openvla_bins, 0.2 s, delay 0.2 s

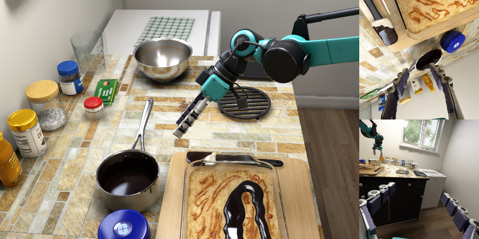R 912 -132 1114, -90 -18 40, 43 -54 72, 116. L 6 14 971, -59 72 36, -11 38 -92, 58. Camera 799, -4 -77 -63

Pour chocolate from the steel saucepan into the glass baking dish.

128 128 128 128 128 128 255 121 124 142 77 139 138 127
